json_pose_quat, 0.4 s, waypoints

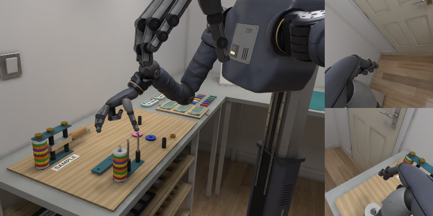R 509 -36 1052, 8 44 -89, 98 -19 0, 96, tips 15 -13 123, 23 106 124, 6 106 126, -10 40 66, -22 39 60. L 479 414 1362, 0 0 -100, -100 0 0, 96, tips 15 12 123, 21 -106 124, 4 -106 125, -13 -107 122, -28 -104 102. Camera 623 767 1423, -29 -89 -35, -96 29 4
{"right": {"position": [0.509, -0.036, 1.052], "rotation": [0.148, -0.752, -0.617, -0.177], "gripper": 0.096, "thumb": [0.015, -0.013, 0.123], "index": [0.023, 0.106, 0.124], "middle": [0.006, 0.106, 0.126], "ring": [-0.010, 0.040, 0.066], "little": [-0.022, 0.039, 0.060]}, "left": {"position": [0.479, 0.414, 1.362], "rotation": [0.000, 0.707, -0.707, 0.000], "gripper": 0.096, "thumb": [0.015, 0.012, 0.123], "index": [0.021, -0.106, 0.124], "middle": [0.004, -0.106, 0.125], "ring": [-0.013, -0.107, 0.122], "little": [-0.028, -0.104, 0.102]}}

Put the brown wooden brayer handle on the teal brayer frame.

{"right": {"position": [0.579, -0.133, 1.027], "rotation": [0.099, -0.786, -0.609, -0.045], "thumb": [0.016, -0.012, 0.123], "middle": [0.006, 0.107, 0.126], "ring": [-0.010, 0.040, 0.065], "little": [-0.021, 0.039, 0.060]}, "left": {"position": [0.480, 0.414, 1.362]}}
